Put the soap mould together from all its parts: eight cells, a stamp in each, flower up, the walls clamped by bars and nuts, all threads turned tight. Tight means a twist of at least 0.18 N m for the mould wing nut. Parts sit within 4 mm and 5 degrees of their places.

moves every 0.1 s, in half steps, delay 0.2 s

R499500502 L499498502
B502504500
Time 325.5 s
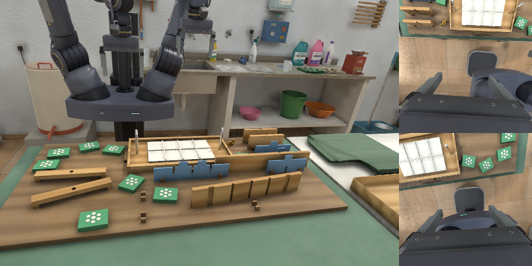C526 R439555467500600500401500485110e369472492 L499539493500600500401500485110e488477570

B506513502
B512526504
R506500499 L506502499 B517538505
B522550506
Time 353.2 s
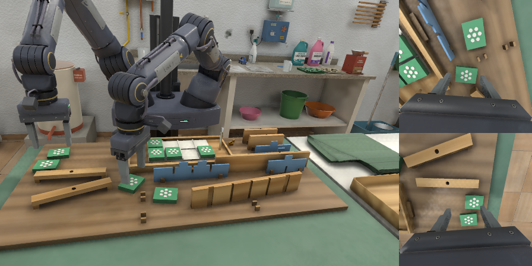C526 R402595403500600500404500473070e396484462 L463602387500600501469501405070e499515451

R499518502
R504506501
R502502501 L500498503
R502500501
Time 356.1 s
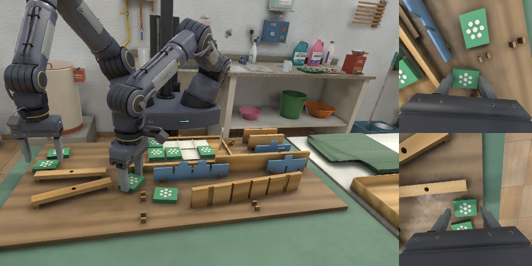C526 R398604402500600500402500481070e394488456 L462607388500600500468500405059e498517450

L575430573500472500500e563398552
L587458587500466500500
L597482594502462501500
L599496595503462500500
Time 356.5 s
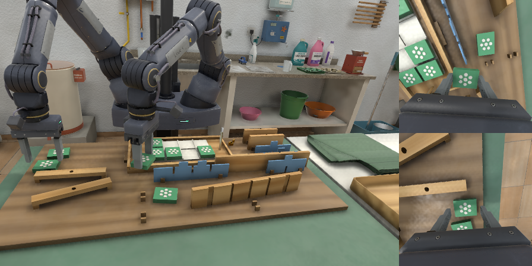C526 R398604402500600500402500481070e394488456 L471593396500600499480499402059e506500458

L595512590503462500500
L588524586501466498500
L567530567500474500500
L542530544500484500500
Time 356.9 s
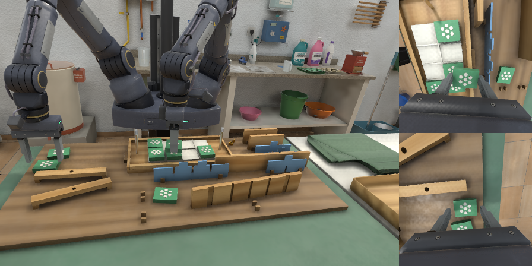C526 R398604402500600500402500481070e394488456 L491592415500600500507500400059e519486471

L518522519500492500500
L508514506
hold
hold
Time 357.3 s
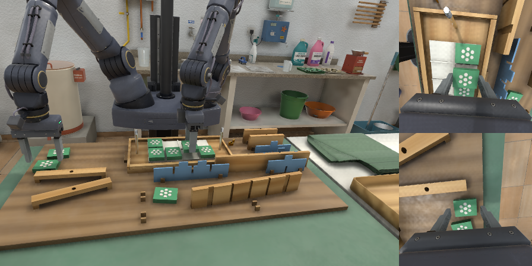C526 R398604402500600500402500481070e394488456 L501598424500600500520500402059e522483474

hold
R500506503 L500506503
R502512504 L500514500
R502516504 L500518500
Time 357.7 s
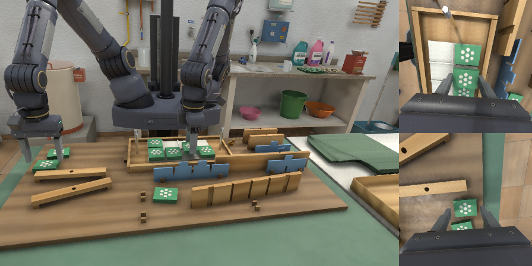C526 R398604402500600500402500481070e394488456 L501599424500600500520500402059e522483474

R500514503 L500516500
R500510503 L500510503
R500504503500500500460 L502506504500500500510
R502500501500500500460 L503502502500500500507
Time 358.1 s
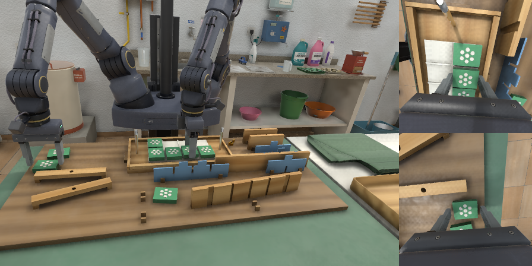C526 R397608402500600500402500481070e394490454 L501603424500600500520500402059e521485472

R502500501500500500460 L502500501
hold
hold
hold
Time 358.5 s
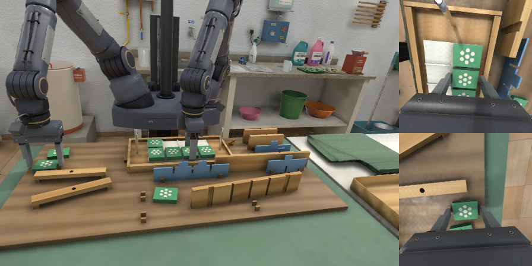C526 R398608402500600500402500481070e394490454 L501603424500600500521500402066e521485471

hold
R500496503500500500460
R500496503500500500490
R502498501500500500490
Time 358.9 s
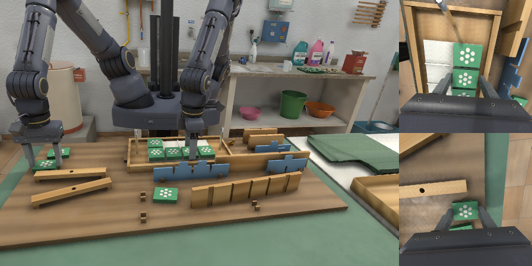C526 R398608402500600500402500481059e394490454 L501603424500600500520500402066e521485471

R502496501500500500490 L503494502
R503478502 L508476499500502500500
R508454506499496502500 L519452494500504500500
R531428515497484500500 L545424483500510500500
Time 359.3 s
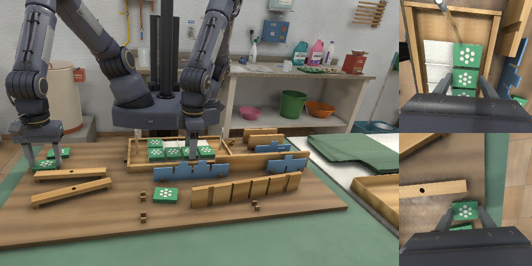C526 R397608402500600501402500481059e394490454 L501603424500600500520500402066e521485471

R558414526500470500500 L573408472500516500492
R585418536500456500500 L596412461500520500500
R602434543502448501500 L604430457500522500500
R611450548500442500500 L586466464500518500500
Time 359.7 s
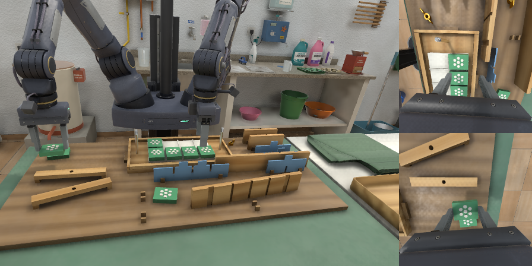C526 R405593406500600500406500467059e396483462 L511587419500600500512500401066e528481478

R616458549501440498500 L559494477500512500500
R617468550501438498500 L527506490
R617474550500438500500
R619480551500438500500
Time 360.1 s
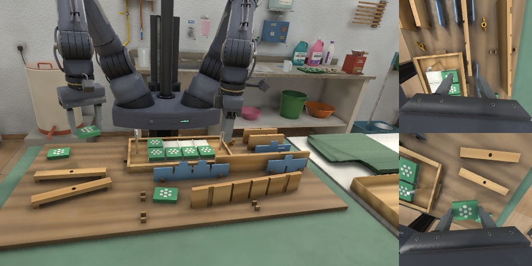C526 R428583415500600500427500432059e399478471 L527581413499600500501500400058e537481479

R619486551500438500500
R621496552501436498500
R621504552501438498500
R619514551500438500500
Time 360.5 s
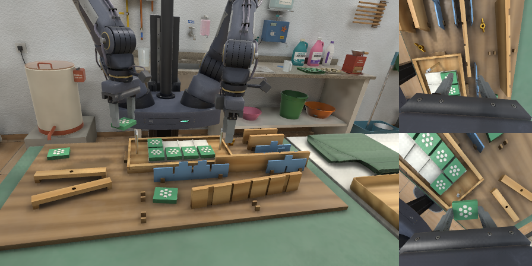C526 R452580424500600499463499407059e404476470 L527581412500600500501500400058e537482479

R616526549500440500500
R601548542500448500500 L500500503
R581566535501458498500
R545566521500476497500
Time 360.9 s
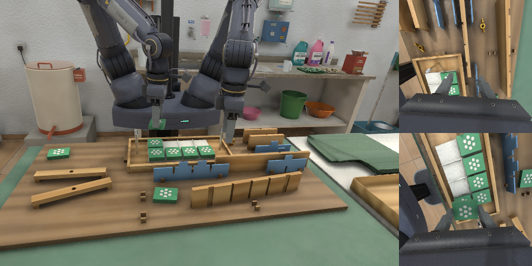C526 R478586435499600500510500400059e420481458 L527582412500600500501500400058e537482478

R517556510
R500534503
R499516502500500500500
hold
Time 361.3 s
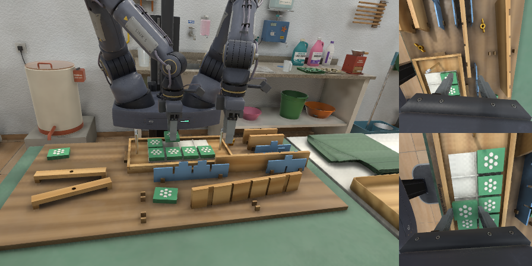C526 R484597438500600500521500402059e428485452 L527582412500600500501500400058e537482479

hold
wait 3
R496500499 L497498500
hold
hold
